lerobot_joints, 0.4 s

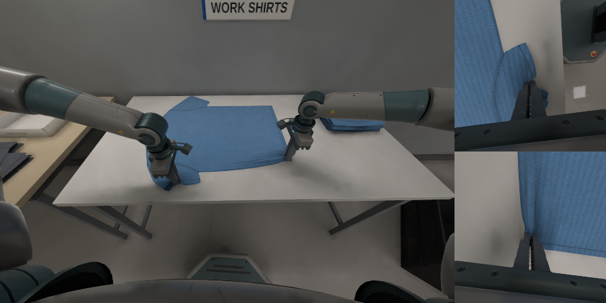R joints 98 44 -111 110 -89 74 -30, 570 -241 14, 0 0 -100, 100 8 0, 5. L joints 109 45 -125 135 -96 65 1, 428 221 14, -1 0 -100, -100 -7 1, 3. Torso joints 615. Base. Head 3 49. Camera 132 4 537, 66 3 -75, 5 -100 0
{"right_j1.pos": 98.3, "right_j2.pos": 44.5, "right_j3.pos": -110.6, "right_j4.pos": 109.6, "right_j5.pos": -89.5, "right_j6.pos": 74.0, "right_j7.pos": -30.4, "right_grip.pos": 4, "left_j1.pos": 109.2, "left_j2.pos": 45.0, "left_j3.pos": -125.5, "left_j4.pos": 135.3, "left_j5.pos": -95.6, "left_j6.pos": 65.3, "left_j7.pos": 1.5, "left_grip.pos": 3, "t1.pos": 615.0, "forward.pos": 0.0, "left.pos": 0.0, "turn_left.pos": 0.0, "pan.pos": 3.0, "tilt.pos": 48.7}

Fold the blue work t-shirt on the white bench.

{"right_j1.pos": 99.8, "right_j2.pos": 44.7, "right_j3.pos": -109.7, "right_j4.pos": 109.7, "right_j5.pos": -87.9, "right_j6.pos": 75.5, "right_j7.pos": -30.8, "right_grip.pos": 5, "left_j1.pos": 114.0, "left_j2.pos": 46.0, "left_j3.pos": -122.8, "left_j4.pos": 135.0, "left_j5.pos": -88.4, "left_j6.pos": 67.9, "left_j7.pos": -2.0, "left_grip.pos": 0, "t1.pos": 614.3, "forward.pos": -0.1, "left.pos": 0.0, "turn_left.pos": 0.0, "pan.pos": 2.8, "tilt.pos": 48.7}
